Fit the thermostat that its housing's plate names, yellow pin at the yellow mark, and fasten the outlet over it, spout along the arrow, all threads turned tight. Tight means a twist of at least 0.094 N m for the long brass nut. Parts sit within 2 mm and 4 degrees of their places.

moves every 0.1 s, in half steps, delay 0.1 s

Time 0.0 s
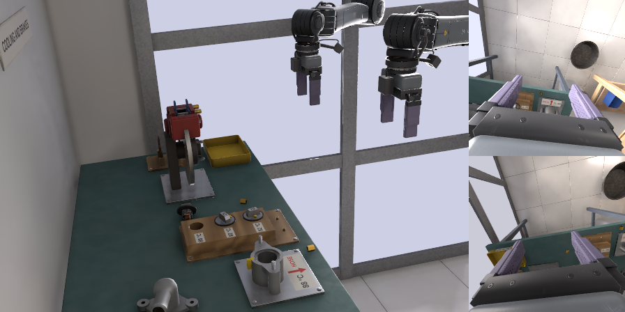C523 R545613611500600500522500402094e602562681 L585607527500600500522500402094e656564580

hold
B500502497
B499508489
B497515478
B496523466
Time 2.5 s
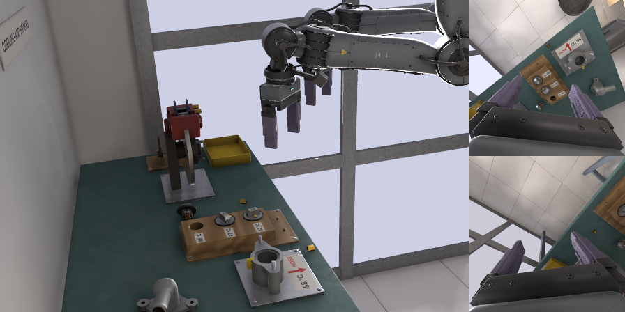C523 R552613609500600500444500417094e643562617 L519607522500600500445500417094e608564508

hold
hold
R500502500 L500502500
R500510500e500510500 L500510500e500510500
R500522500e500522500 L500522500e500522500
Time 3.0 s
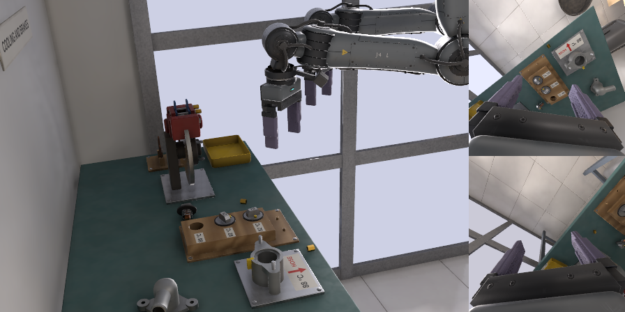C523 R553613609500600500445500417094e643562617 L520608522500600500445500417094e608564508

R500532500e500534500 L500532500e500534500
R500540500e500540500 L500540500e500540500
R500548500e500542500 L500548500e502542502
R500550500e500540500 L500550500e502540502
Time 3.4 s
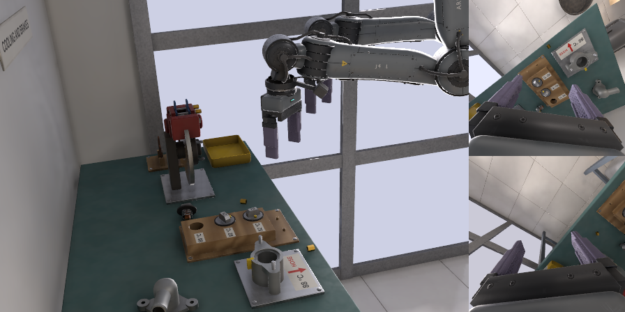C523 R552620609500600500444500417094e643569617 L520615522500600500445500417094e608571508

R500544500e500540500 L500544500e500540500
R500540500e500540500 L500538500e500540500
R500538500e500540500 L500538500e500540500
R500540500e500540500 L500540500e500540500
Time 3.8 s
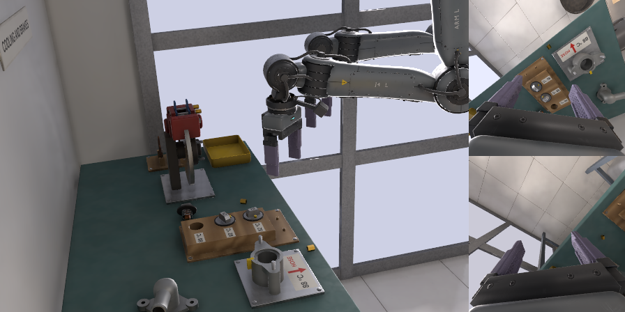C523 R552631609500600500445500417094e643578617 L520625522500600500445500417094e608580508

R500538500e500540500 L500540500e500540500
R500540500e500540500 L500540500e500540500
R500542500e500540500 L500540500e500540500
R502538500e500540500 L500538500e500540498
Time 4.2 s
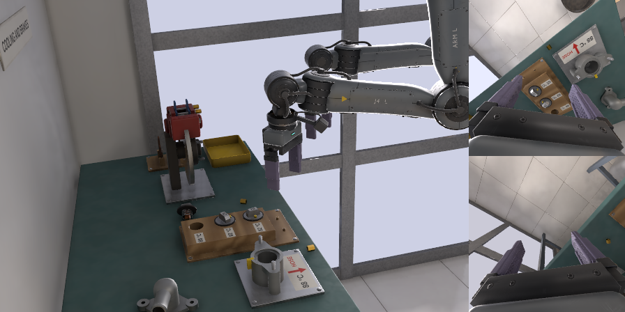C523 R552640609500600500445500417094e643587617 L520634522500600500445500417094e608589508

R500536500e500540500 L500538500e500540498
R500538500e500540500 L500538500e500540500
R500542500e500540500 L500540500e500540500
R500542500e500540500 L500540500e500540500
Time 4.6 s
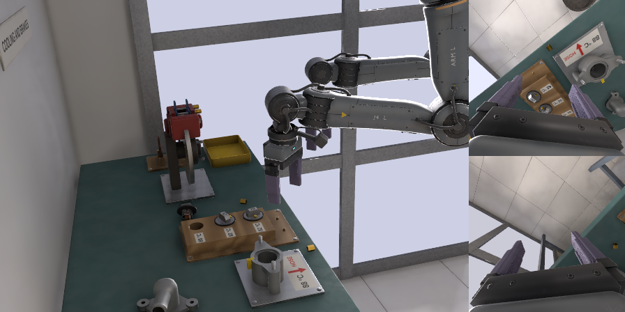C523 R552648609500600500445500417094e643596617 L520643522500600500445500417094e608598508

R500538500e500540500 L500538500e500540500
R500538500e500540500 L500538500e500540500
R500538500e500540500 L500538500e500540500
R500534500e500540500 L500534500e498540498
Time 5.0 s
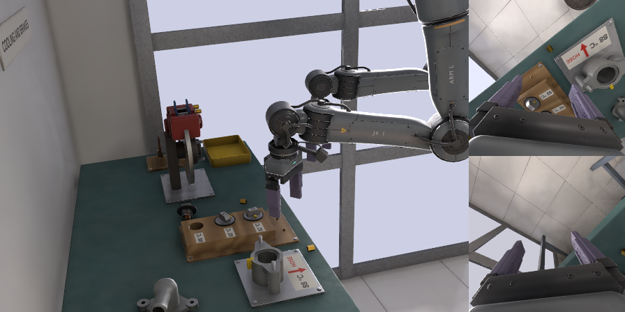C523 R552657609500600500445500417094e643605617 L520652522500600500445500417094e608607508

R500522500e500534500 L500522500e499534496
R500510500e500520500 L500512500e498520498
hold
hold
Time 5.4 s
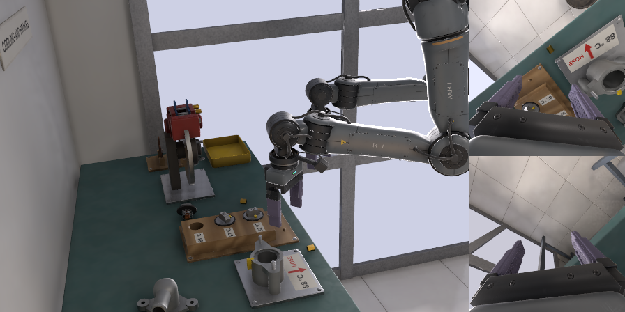C523 R553662609500600500444500417094e643612617 L520657522500600500445500417094e608614508

hold
hold
L498500502
L491498507497500504500
L483498515496502510493
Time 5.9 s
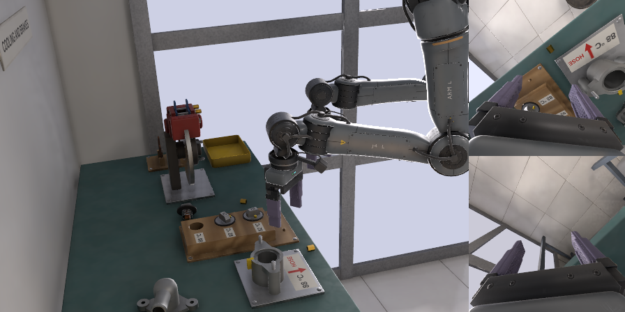C523 R553662609500600500444500417094e643612617 L519657522500600500445500417094e607614508

L466496531493504519500
L449492546487504526486
L435490560484506536500
L425488570483508542478
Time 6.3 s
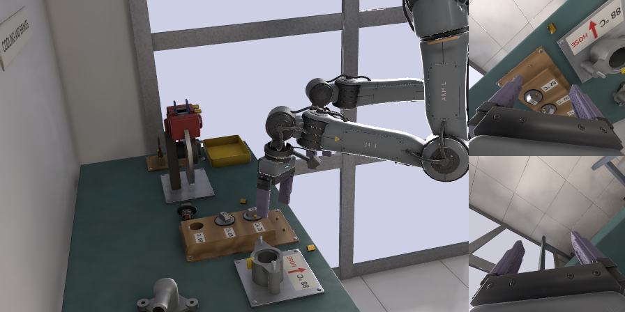C523 R553663609500600500444500417094e643612617 L510655531483598492444484419093e602613499

L424490574481508541500
L424492574481508541492
L428494567481506537500
L435496560484506534500
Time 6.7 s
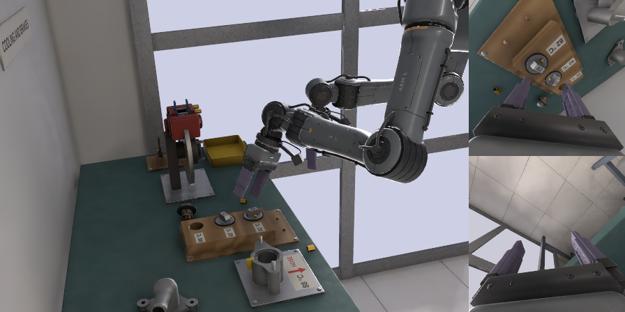C523 R552662609500600500444500417094e643612617 L494654547453586479449454427064e570603481

L439498559484506532492
L441500557482504531500e390442562
L439502559482504533493
L437508560480504533500
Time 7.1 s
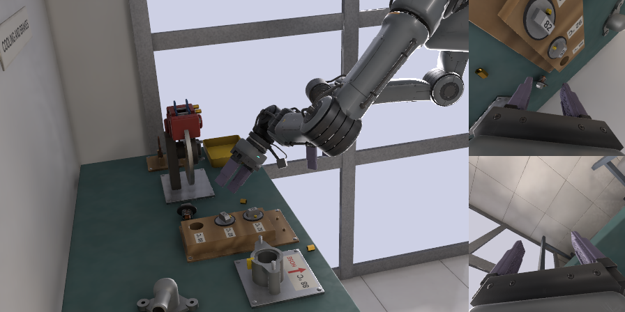C523 R553663609500600500444500417094e643612617 L480653559432567470461433437050e541589490

L438518566480504535496
L445522561480504531500
L453524549483504526500
L470526531489502516500
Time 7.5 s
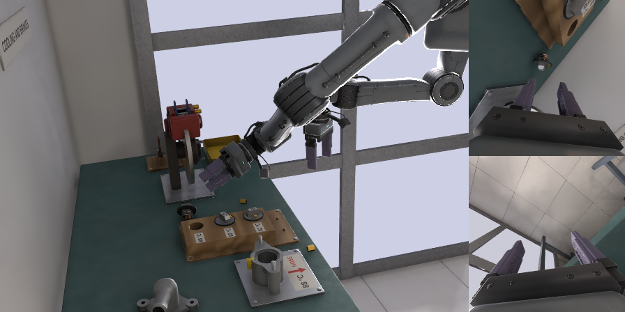C523 R553663609500600500444500417094e643612617 L466657573417543464479416449045e530583517

L487524518494502509500
L497520508
L500512502
L500506500500500500500
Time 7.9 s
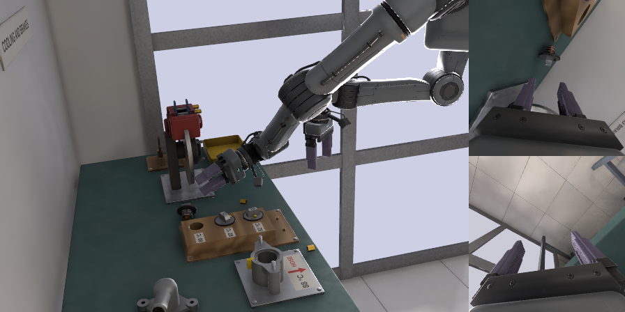C523 R553663609500600500445500417094e643612617 L463661577414536463484413453045e533585530

hold
hold
hold
hold
L497504495500494498500
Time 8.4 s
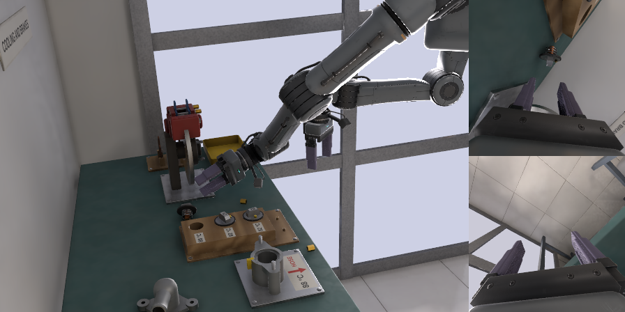C523 R553663609500600500444500417094e643612617 L463662577414535463484413453045e533586530

L494508489500488498500
L487514482500486498500
L478520472500488498500
L473522467500492498500
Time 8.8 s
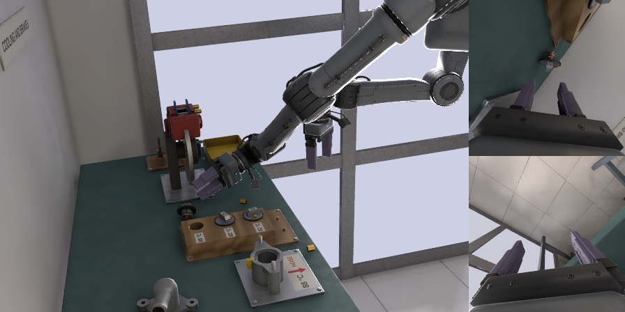C523 R553663609500600500444500417094e643612617 L461664573418537456487413451045e536587533

L475522469
L480518476
L485512483
L490506488
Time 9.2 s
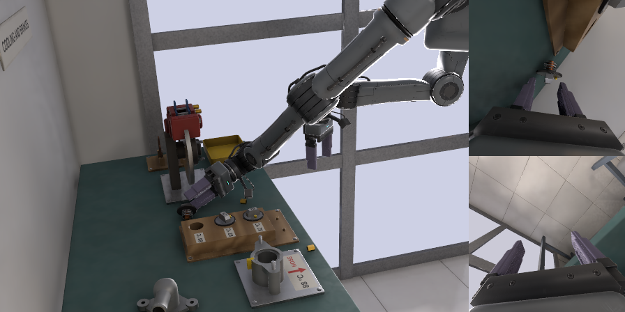C523 R553663609500600500445500417094e643612617 L456668567419537454488414451045e538589535

L495504495
L498502498
hold
hold
L500500500502500500463
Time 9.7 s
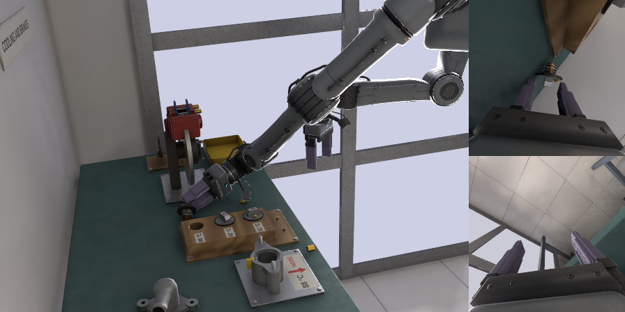C523 R553663609500600500444500417094e643612617 L455669566419537454488414451045e538589536

hold
L500500500500500500500
hold
hold
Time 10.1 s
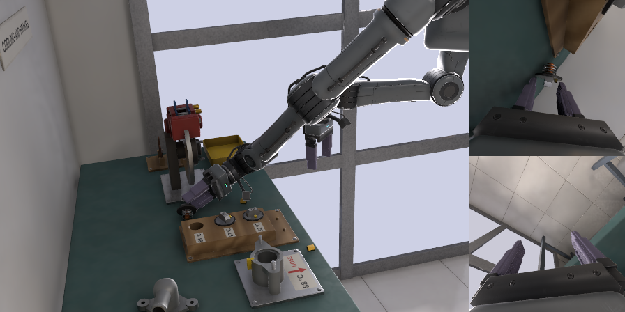C523 R553663609500600500444500417094e643612617 L455669566419537454488414451034e538589535

hold
hold
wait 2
L500502500500500500504
hold
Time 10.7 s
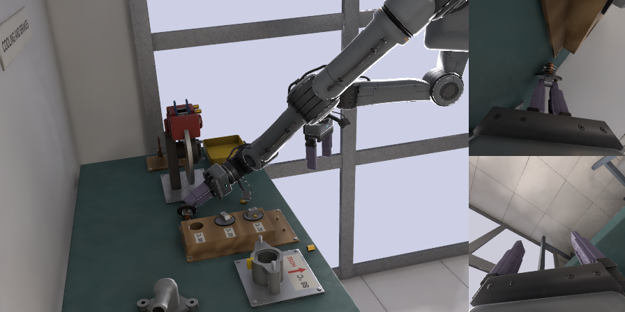C523 R553663609500600500444500417094e643612617 L454669566419537454488414451013e538589535

hold
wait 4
L500494500
L500484500
L498466498
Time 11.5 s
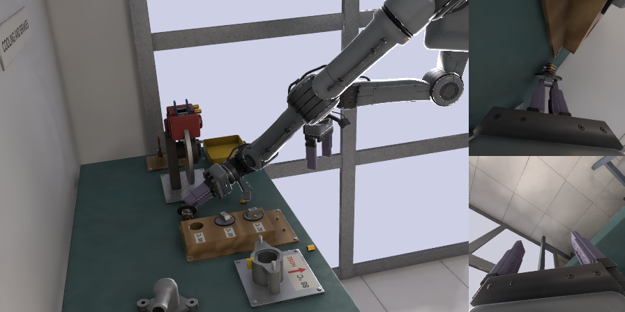C523 R553663609500600500444500417094e643612617 L455669566419537454488414451013e538589535

L501452494500502498500
L509448481505506493500
L519450463511510486500
L532460443516516476500
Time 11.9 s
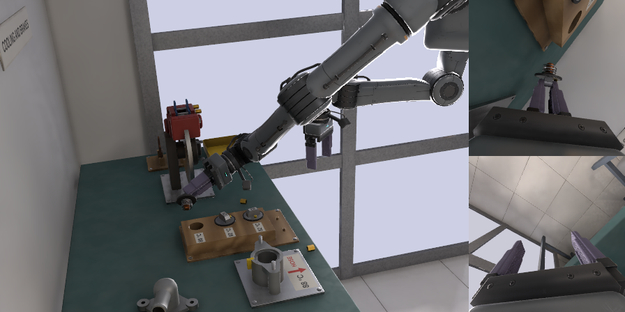C523 R553662609500600500444500417094e643612617 L456659565419541457484415449013e531584521

L543472428521520471500
L548480419525526470500e540476326
L551484415529530471500e553462333
L552482412531532473500e555436345
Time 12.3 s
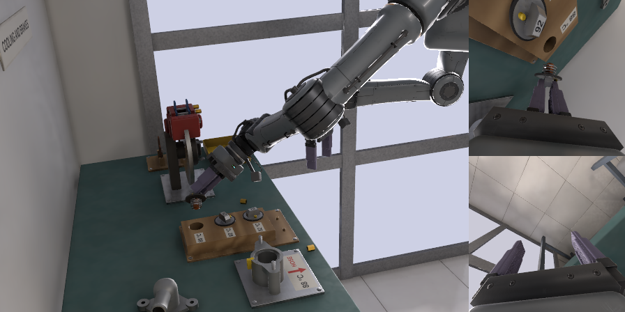C523 R553663609500600500445500417094e643612617 L465652550425562477460430441013e534579486

L554482412531534473500e544398361
L558482413533536473500
L560482411535536476500
L562482411536536478500
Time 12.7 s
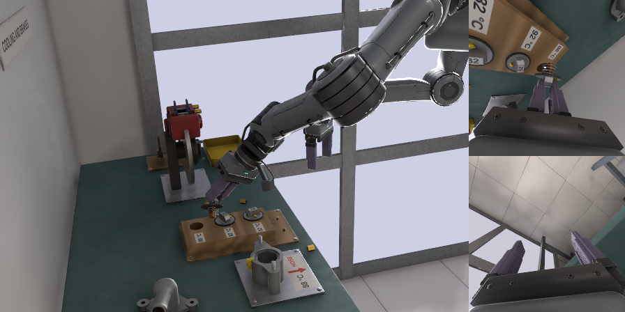C523 R553663609500600500445500417094e643612617 L477648531437577512433454441013e543557455

L562480411538538480500
L560476411542538483500
L558472411543536487500
L558474411542534491500
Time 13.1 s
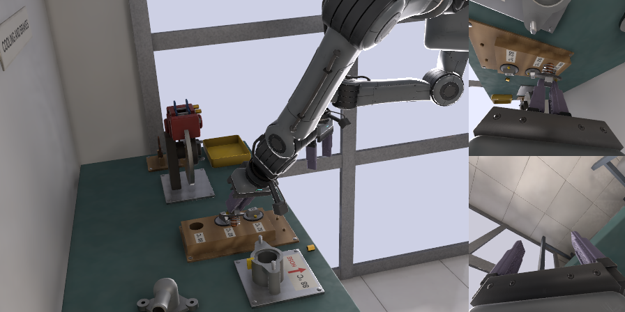C523 R553663609500600500444500417094e643612617 L490643512457576549413481454013e545525448

L558478411542532493500
L550492423535526496500
L541508440529520497500
L527520462519514497500
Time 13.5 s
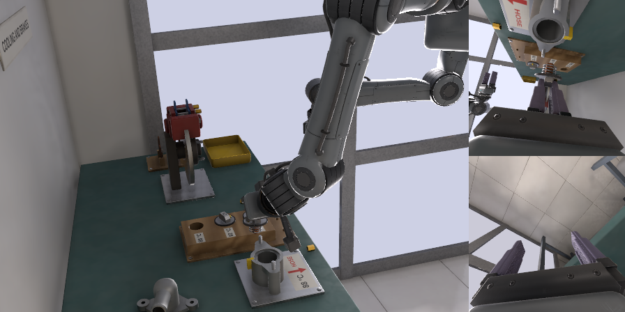C523 R553663609500600500444500417094e643612617 L502639494476559577404497472013e546525447

L516528480510508500500
L506524491
L501514496
L498506498
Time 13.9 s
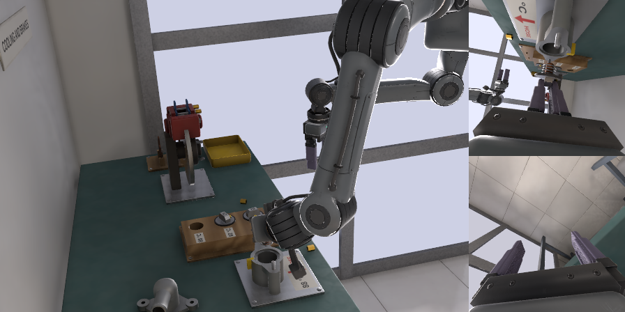C523 R553663609500600500444500417094e643612617 L506643488482551584402500479013e548536446

hold
hold
hold
hold
L500506500
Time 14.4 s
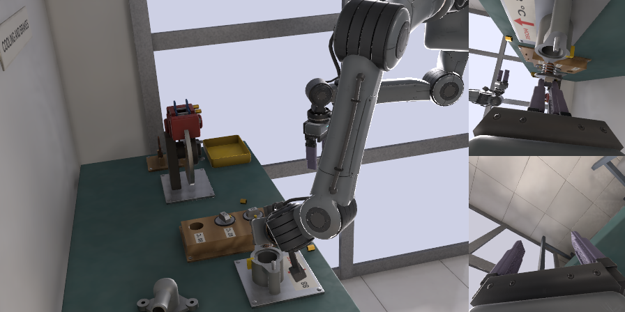C523 R553663609500600500444500417094e643612617 L506644488482551584402500479013e548537446

L502516500
L502530500
L500542498
L500542498
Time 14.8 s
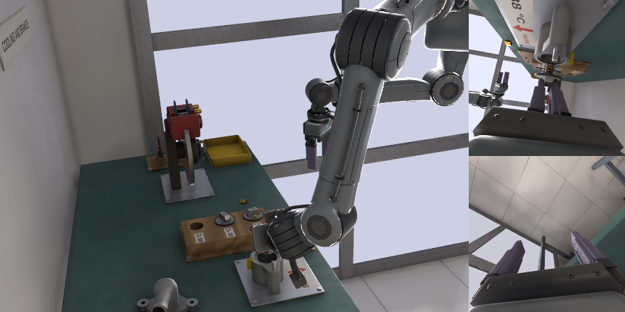C523 R553663609500600500444500417094e643612617 L506649488482551584402500479013e549541446

L500536500
L500526500
L500516500
L500510498
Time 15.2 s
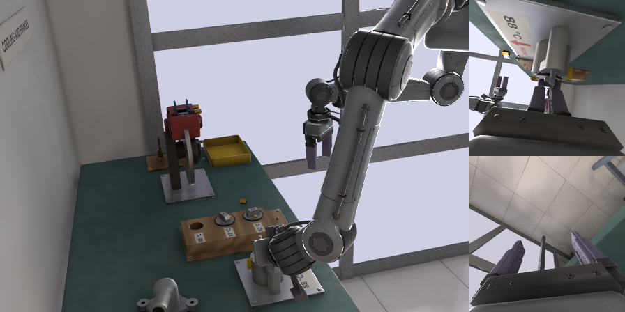C523 R553663609500600500444500417094e643612617 L506656488482551584402500479013e551549447

L500506498
hold
hold
L502502500500500500511
hold
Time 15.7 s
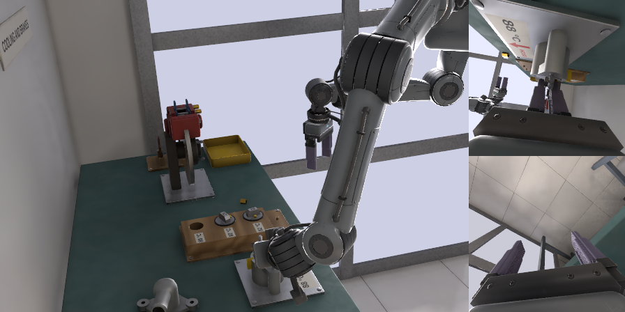C523 R552663609500600500444500417094e643612617 L506657488482551584402500479013e551550447

hold
R500500500
hold
hold
L498496500
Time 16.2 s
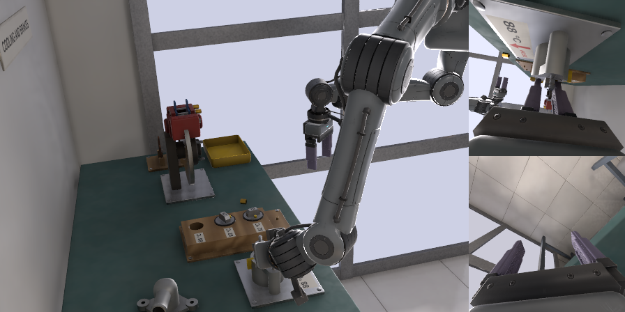C523 R553663609500600500445500417094e643612617 L506657488482551584402500479024e551551447

L500492500
L500482500
L500470500
L500454500
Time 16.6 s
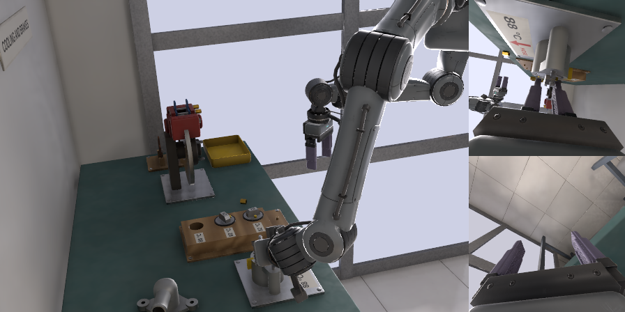C523 R553663609500600500445500417094e643612617 L506655488482551584402500479024e550549446

L500440500
L498434500
L500438500
L500450500
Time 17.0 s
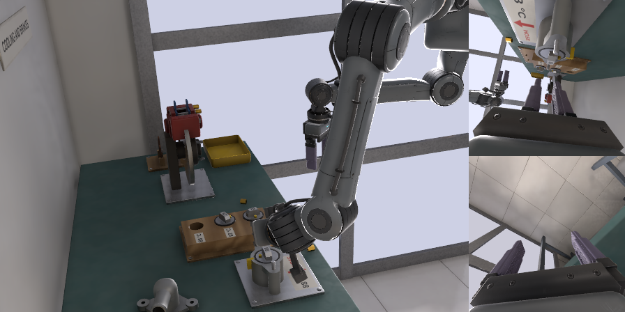C523 R552663609500600500445500417094e643612617 L506643488481552584402500478024e548536446

L500466500
L500480500
hold
hold
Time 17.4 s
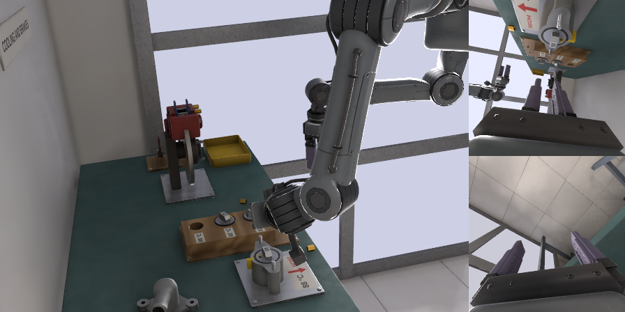C523 R552663609500600500444500417094e643612617 L506635488481551584402500479024e547528446

hold
B500500497
B499500488
B497501475
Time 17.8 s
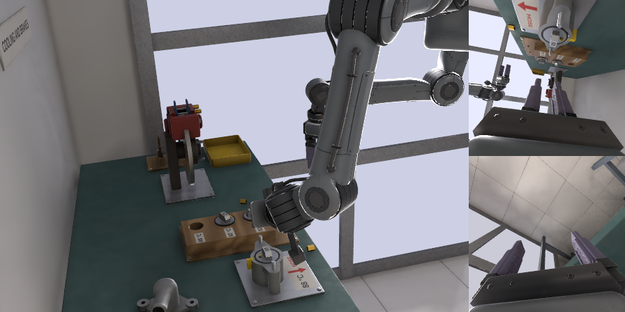C523 R553663610500600500444500417094e643612617 L506635488482551584402500479024e546528447

B495503461
B493504450
L500500500 B492504441
B492504434
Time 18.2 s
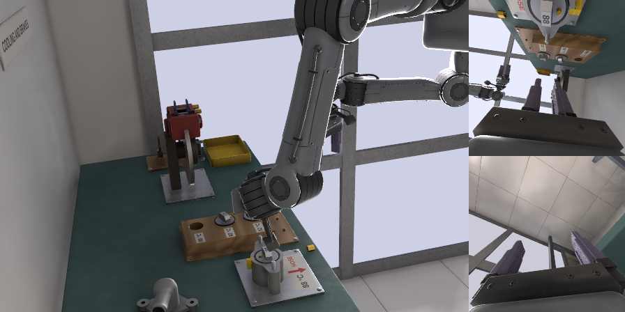C523 R561663618500600500434500425094e650612614 L498635504493551586400500492024e535528455

B491504429
B491505427
B491505428
B492505432
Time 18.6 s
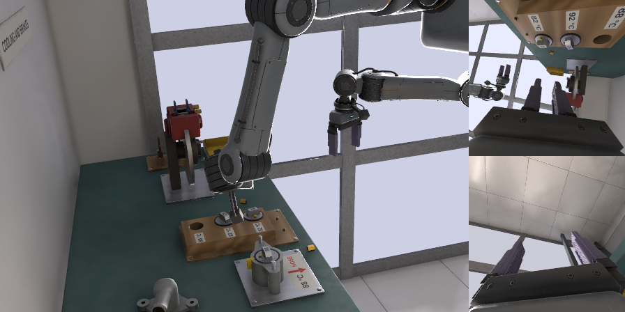C523 R578663630500600500419500442094e663612606 L491635532512551585401500514024e517528476

B492504437
B493503445
B494503455
B496502467
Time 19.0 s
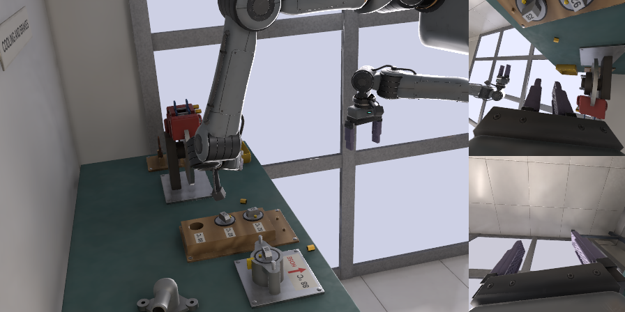C523 R593663636500600500409500458094e673612597 L490635557528551581405500533024e504528498

B498501480
hold
hold
hold
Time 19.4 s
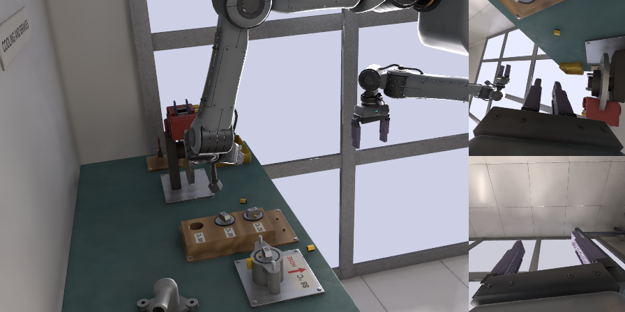C523 R597663638500600500407500462094e676612593 L491635563532551580407500537024e501528506

hold
hold
L496502491500504509500
L489504476499512518505
